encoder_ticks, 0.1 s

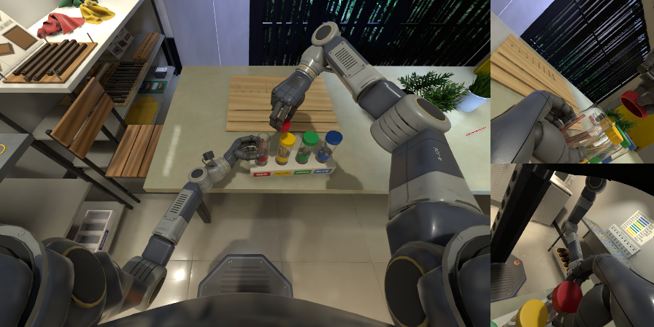R joints 17 83 -74 33 121 -115 -107, 520 -115 251, -19 19 -96, -68 68 26, 44, tips 14 15 124, 24 74 126, 6 74 125, -10 43 56, -22 42 51. L joints 33 10 -54 76 112 -32 -17, 512 -57 134, 5 -100 -1, -100 -5 -1, 41, tips 15 -18 124, 21 -73 125, 4 -74 125, -12 -74 121, -26 -69 109. Torso joints 573. Base. Head 0 57. Camera 103 -1 670, 54 0 -84, 0 -100 0
2238,2993,1211,2423,3430,737,827,44,14,15,124,24,74,126,6,74,125,-10,43,56,-22,42,51,2429,2164,1429,2907,3320,1683,1855,41,15,-18,124,21,-73,125,4,-74,125,-12,-74,121,-26,-69,109,573,0,0,2048,2048,2699

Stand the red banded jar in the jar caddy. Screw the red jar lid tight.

2172,2981,1164,2323,3502,738,784,29,17,51,114,21,55,121,6,56,118,-10,43,56,-21,41,52,2412,2157,1443,2884,3364,1681,1804,26,15,-57,110,20,-53,119,5,-61,121,-12,-70,121,-26,-68,109,572,0,0,2048,2048,2698
